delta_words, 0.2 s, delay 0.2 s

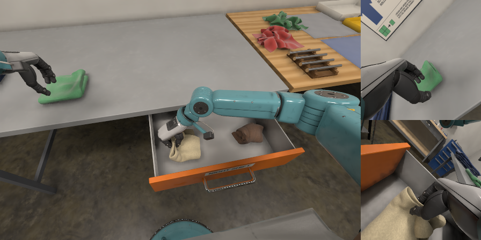R -34 520 260, 2 100 1, -98 2 -19, 4, tips 21 27 125, 21 48 125, 4 44 124. L -401 319 357, -2 100 7, 19 7 -98, 36, tips 15 -22 124, 21 -72 125, 4 -72 126. Base. Head -12 54. Camera 1242, 0 81 58, 100 0 0

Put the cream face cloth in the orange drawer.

R left 4 down 9 near 1 tipleft 1 close 4t500546478i496473484m502489493 L right 0 open 1t500500500i500500500m500500499 E500500
